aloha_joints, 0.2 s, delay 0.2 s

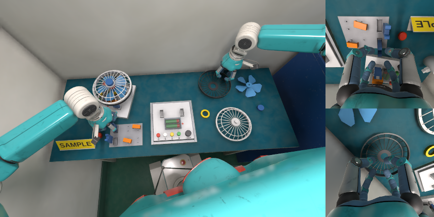R joints 64 55 -79 88 82 -70 -44, 485 -295 96, -1 1 -100, 0 100 1, 30, tips 0 -22 123, 21 0 123, 0 21 123, -21 0 123. L joints 49 57 -63 111 68 -83 3, 401 264 105, 1 1 -100, -53 85 0, 35, tips 0 25 123, 24 0 124, 0 -24 123, -24 0 124. Torso joints 519. Base. Camera 168 91 694, 37 -9 -93, -29 -96 -2
[0.853, 0.996, -1.098, 1.931, 1.188, -1.453, 0.056, 0.28, 0.000, 0.025, 0.123, 0.024, 0.000, 0.124, 0.000, -0.024, 0.123, -0.024, 0.000, 0.124, 1.118, 0.963, -1.385, 1.532, 1.434, -1.226, -0.759, 0.23, 0.000, -0.022, 0.123, 0.021, 0.000, 0.123, 0.000, 0.021, 0.123, -0.021, 0.000, 0.123, 0.519, 0.000, 0.000, 0.000]

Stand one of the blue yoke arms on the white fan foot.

[0.817, 0.958, -1.127, 1.869, 1.134, -1.405, 0.033, 0.28, 0.000, 0.025, 0.124, 0.024, 0.000, 0.124, 0.000, -0.024, 0.123, -0.024, 0.000, 0.124, 1.118, 0.962, -1.386, 1.532, 1.434, -1.226, -0.759, 0.24, 0.000, -0.022, 0.123, 0.021, 0.000, 0.123, 0.000, 0.021, 0.123, -0.021, 0.000, 0.123, 0.519, 0.000, 0.000, 0.001]
